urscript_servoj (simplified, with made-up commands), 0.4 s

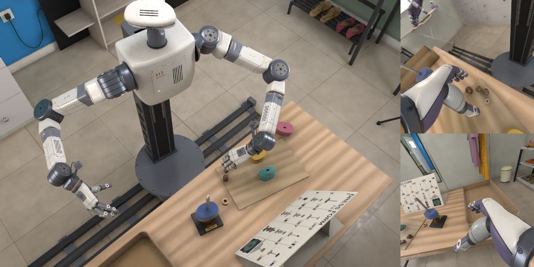R joints -45 48 47 112 106 -52 9, 381 -433 286, 20 74 -64, 97 -26 0, 96, tips 15 -12 123, 21 106 124, 4 106 125, -13 107 122, -28 104 102. L joints 62 43 -88 89 109 -64 -72, 443 139 133, -14 4 -99, 31 95 0, 88, tips 15 5 124, 21 -98 126, 4 -99 125, -12 -99 122, -28 -99 105. Torso joints 760. Base. Camera 1061 -454 1673, -45 29 -84, 55 84 0
right: servoj([-0.7891, 0.8380, 0.8147, 1.9595, 1.8504, -0.9095, 0.1534])
right: rq_move(0)
right: set_thumb([0.015, -0.012, 0.123])
right: set_index([0.021, 0.106, 0.124])
right: set_middle([0.004, 0.106, 0.125])
right: set_ring([-0.013, 0.107, 0.122])
right: set_little([-0.028, 0.104, 0.102])
left: servoj([1.0847, 0.7503, -1.5367, 1.5556, 1.9057, -1.1244, -1.2513])
left: rq_move(21)
left: set_thumb([0.015, 0.005, 0.124])
left: set_index([0.021, -0.098, 0.126])
left: set_middle([0.004, -0.099, 0.125])
left: set_ring([-0.012, -0.099, 0.122])
left: set_little([-0.028, -0.099, 0.105])
set_torso([0.760])
set_base([0.000, 0.000, 0.0000])

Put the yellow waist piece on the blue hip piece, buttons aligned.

right: servoj([-0.7880, 0.8371, 0.8117, 1.9577, 1.8505, -0.9085, 0.1506])
left: servoj([1.1112, 0.7119, -1.5802, 1.4658, 1.9202, -1.3216, -1.5412])
left: set_middle([0.004, -0.098, 0.125])
left: set_little([-0.028, -0.099, 0.106])
set_torso([0.762])
set_base([0.000, 0.000, -0.0003])
